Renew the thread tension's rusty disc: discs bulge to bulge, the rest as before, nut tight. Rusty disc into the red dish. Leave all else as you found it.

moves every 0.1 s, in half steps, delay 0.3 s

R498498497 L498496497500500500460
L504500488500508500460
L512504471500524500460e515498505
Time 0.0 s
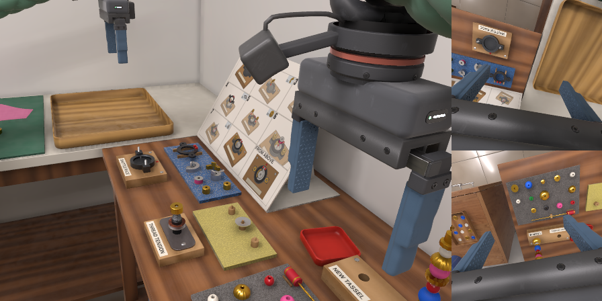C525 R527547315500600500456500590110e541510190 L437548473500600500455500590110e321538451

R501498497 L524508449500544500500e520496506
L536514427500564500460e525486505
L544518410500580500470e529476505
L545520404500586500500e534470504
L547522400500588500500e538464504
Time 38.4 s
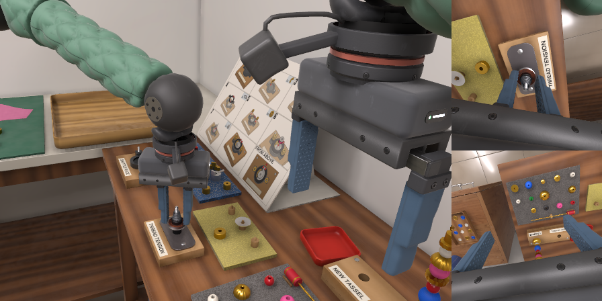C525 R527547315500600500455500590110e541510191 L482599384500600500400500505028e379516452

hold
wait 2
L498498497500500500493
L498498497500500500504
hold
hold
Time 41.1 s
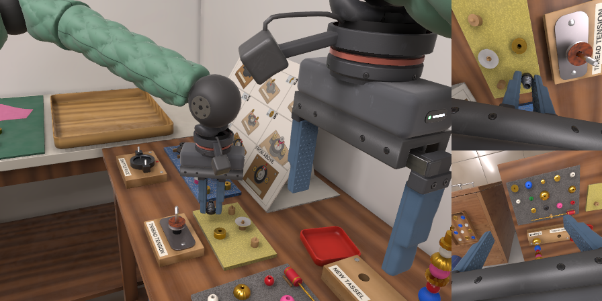C525 R527547315500600500455500590110e541510191 L497603397500600500400500505018e387517451

L501516497
L499520498
L499518498
hold
L500500496500500500510
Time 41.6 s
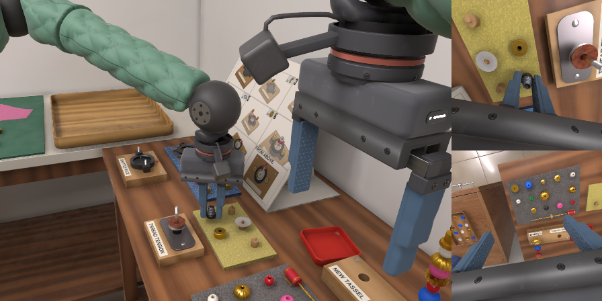C525 R527547315500600500456500590110e541510191 L497605397500600500400500505018e387518451

hold
hold
hold
hold
hold
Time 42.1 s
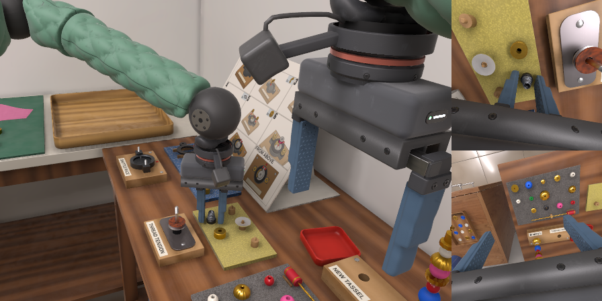C525 R527547315500600500455500590110e541510191 L497608397500600500400500505028e388519452

L499474498
L498446497502500499515e500480493
L490416492501500502500e495468489
L478404481500500504500e494464487
L456424462500500512500e498468489
L438458445502500518500e505472490
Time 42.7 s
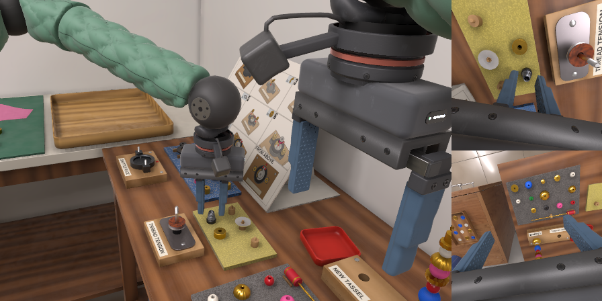C525 R527547315500600500455500590110e541510191 L497601397500600500400500505031e387518451

L438498445502500518500
L451528458501500513500
L473544477
L489546490499500503500
L498542497
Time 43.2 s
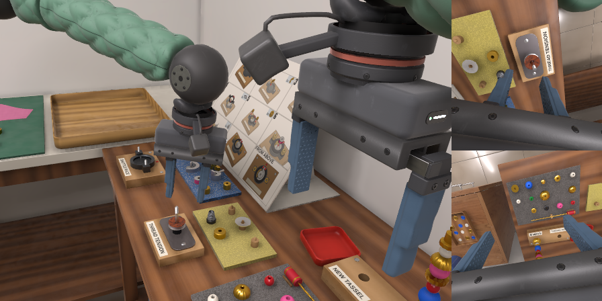C525 R527547315500600500456500590110e541510191 L484589386488599501401488505043e384509449

L499536498e522510500
L499520498e518506498
hold
hold
hold
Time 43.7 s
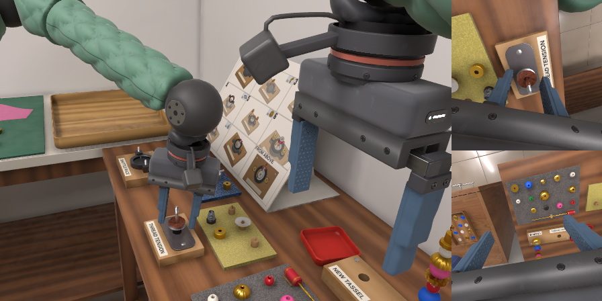C525 R527547315500600500455500590110e541510191 L482601384486599501401486505043e387513450

hold
L499496498500500500480
hold
hold
hold
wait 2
